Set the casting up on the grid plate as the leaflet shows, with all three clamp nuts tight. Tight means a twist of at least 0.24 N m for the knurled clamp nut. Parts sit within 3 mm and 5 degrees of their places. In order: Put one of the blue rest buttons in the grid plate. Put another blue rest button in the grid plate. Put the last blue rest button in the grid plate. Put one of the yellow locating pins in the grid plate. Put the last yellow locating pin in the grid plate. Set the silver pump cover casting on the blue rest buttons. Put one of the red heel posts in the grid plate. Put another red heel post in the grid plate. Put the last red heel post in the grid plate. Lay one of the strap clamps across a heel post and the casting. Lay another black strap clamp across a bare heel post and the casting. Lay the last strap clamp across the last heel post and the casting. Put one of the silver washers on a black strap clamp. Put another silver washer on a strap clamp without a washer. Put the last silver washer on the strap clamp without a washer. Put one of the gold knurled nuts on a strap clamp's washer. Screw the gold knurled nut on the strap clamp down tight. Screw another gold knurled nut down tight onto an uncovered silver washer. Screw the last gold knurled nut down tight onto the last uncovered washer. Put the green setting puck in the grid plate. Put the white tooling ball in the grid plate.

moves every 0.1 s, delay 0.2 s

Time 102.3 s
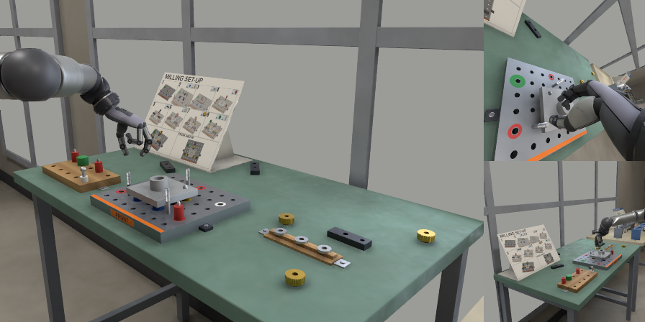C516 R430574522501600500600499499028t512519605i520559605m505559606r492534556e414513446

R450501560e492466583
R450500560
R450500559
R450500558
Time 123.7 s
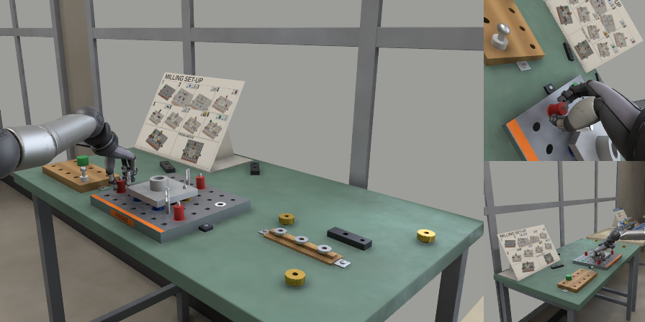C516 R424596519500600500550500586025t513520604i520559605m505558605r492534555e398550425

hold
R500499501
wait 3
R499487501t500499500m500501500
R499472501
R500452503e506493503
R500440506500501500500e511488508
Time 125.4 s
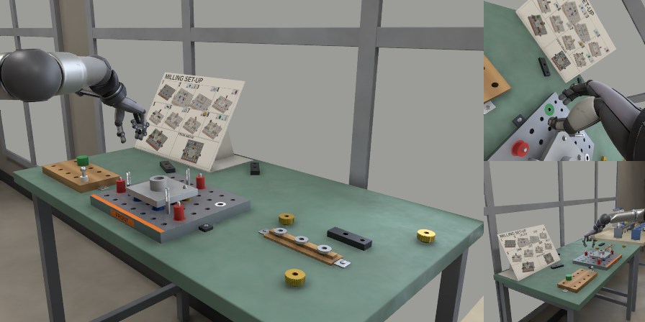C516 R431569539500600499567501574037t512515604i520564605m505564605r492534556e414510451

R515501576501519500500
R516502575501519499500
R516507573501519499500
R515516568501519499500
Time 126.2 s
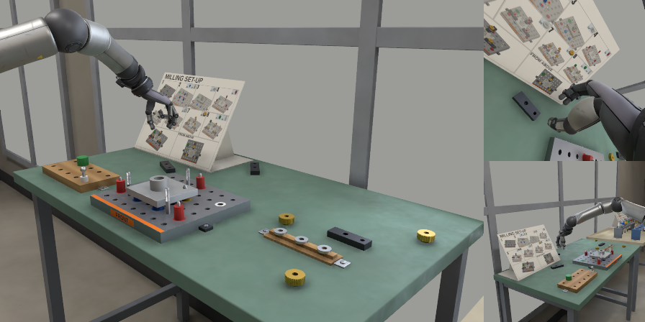C516 R442576584499600499591501541037t512515604i520564605m505564605r492534556e405508504

R501561502
R500548499
R500529499
R500515499
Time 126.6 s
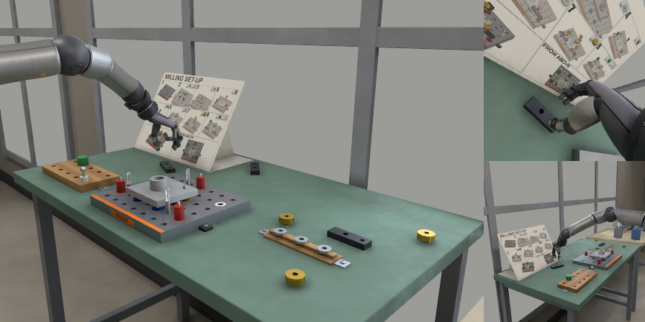C516 R442595587499600500592501538037t512515604i520564605m505564605r492534556e402520511

hold
hold
hold
hold
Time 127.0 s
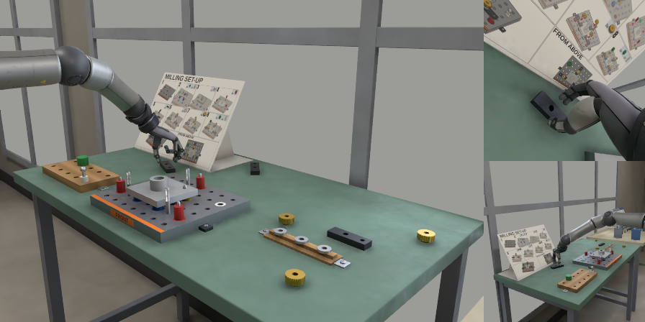C516 R443599587499600500592501538037t512515604i520564605m505564605r492534556e401523512

hold
hold
R498498499
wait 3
R499503499
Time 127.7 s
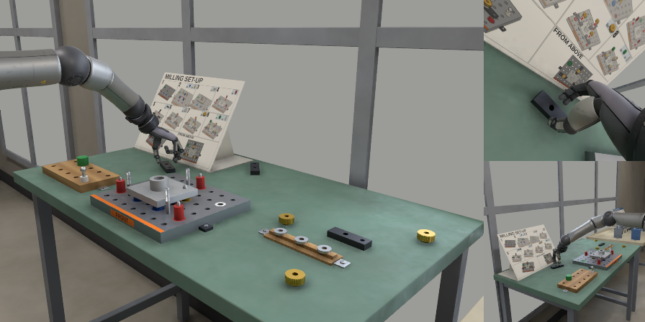C516 R443599587499600500592500538037t512515604i520564605m505564605r492534556e401522512

R499508498t500501500
R498511498t500506500i500498500m500497500r500500499
R498511499t500502500m500498500r500500499
R498507499t500506500i499497500m500497500
Rt500498500i500499500m501500500r500500501
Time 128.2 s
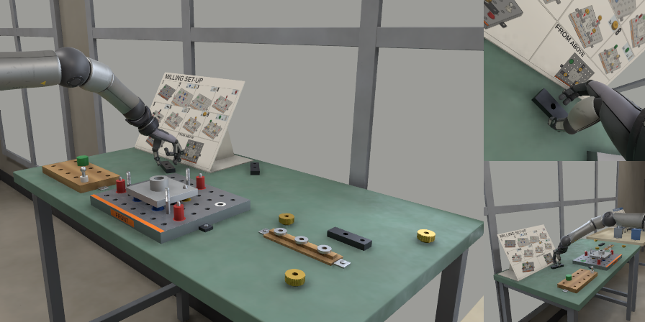C516 R443602586499600500592501538033t513517604i520564605m505563605r492534555e401524512

Rt500498500r500500501
Rt500502500i500496500m500496500
R499499500m500495500
Ri500495500m500495500
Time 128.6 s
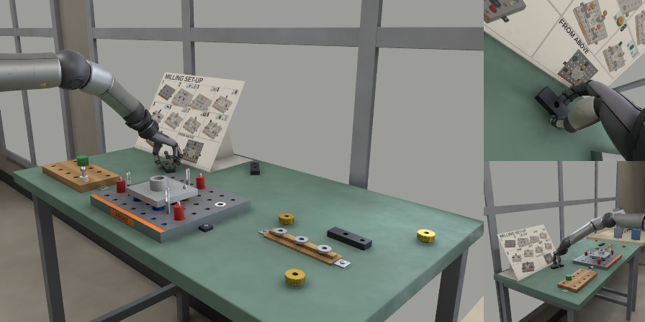C516 R442603586499600500592500538032t512517604i520562605m506562605r492534556e401525512

Rt500504500i500501500m500501500
Ri500499499m500498499
Rt501510498i499496499m499495498r500500498
Rt502515496i499492498m499491497
Rt502515495i499492498r500500497
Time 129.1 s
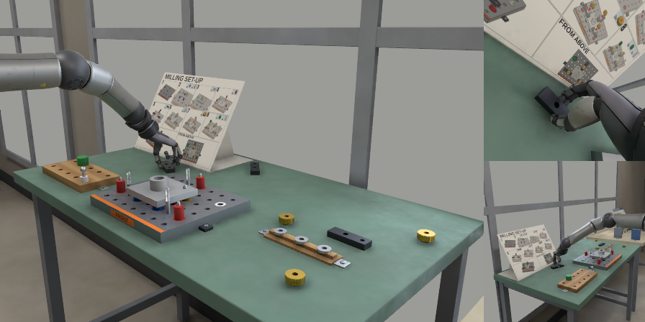C516 R442604586499600500592501538023t513522604i519558605m505558605r492534553e401525512

Rt501516495i499491498m500491497
Rm500491497r500500498
Rr500500498
Rr500500498
hold
Rr500500498
hold
R499496499
R499484499r500501498
R499469497
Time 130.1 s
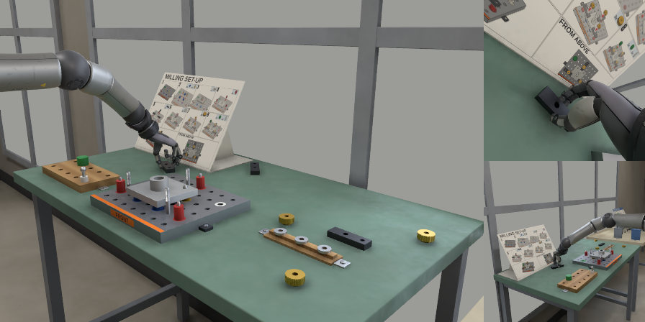C516 R442604586499600500592500538023t513522604i519557605m505557605r492534549e401525512

R499450491
R499437482500499499500
R500435468r500501499
R500441454500498500500
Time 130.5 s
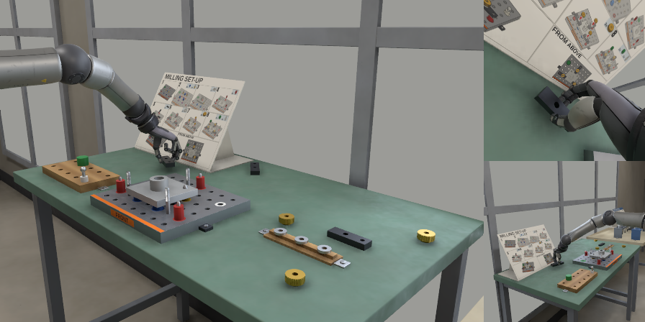C516 R443595585500600500592500538023t513522604i519557605m505557605r492535548e404516508

R501455440500498500500
R501469431500497501500
R501482425500497500500e520488420
R500491423499497501500
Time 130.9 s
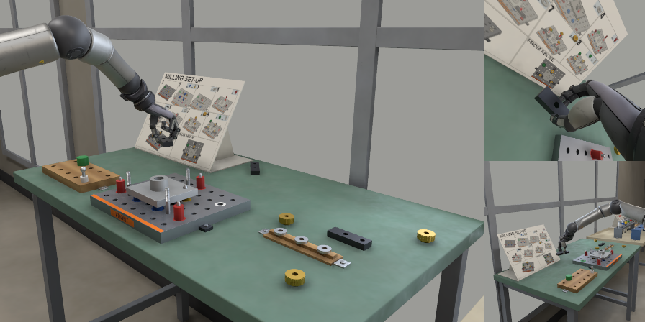C516 R443577568500600500591499540023t513522604i519557605m505557605r492536547e410503489

R499496422499497500500
R499498422499496501500
R499499424
R499500428500497501500
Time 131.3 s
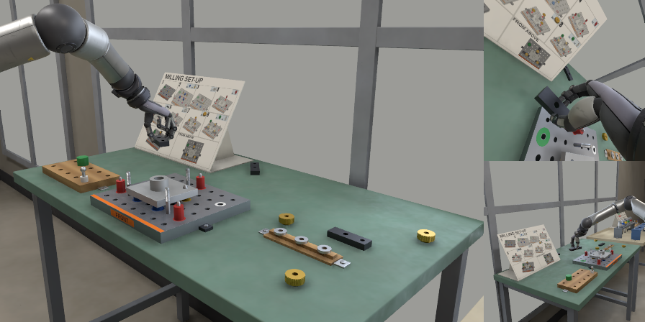C516 R444574547500600500590500543023t513522604i519557605m505557605r492536547e414504463

R498501439500497500500
R497501452500497500500e483584442
R497501469e484563464
hold
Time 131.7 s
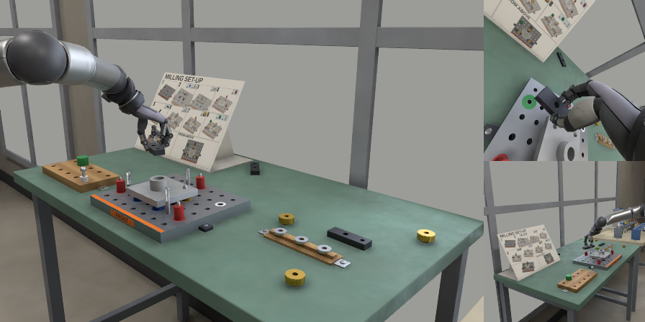C516 R444574525500600501589500546023t512522604i519557605m505557605r492536547e412525438

R499500492
hold
R499499499
hold
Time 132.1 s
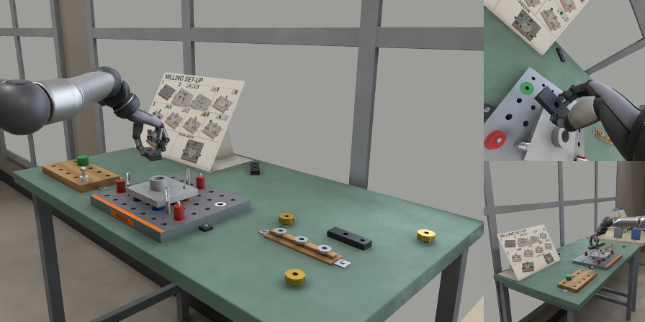C516 R444575520500600500588500547023t512522604i519557605m505557605r492536547e409533433

hold
B498493500
B495479501
B491464501
B489454502
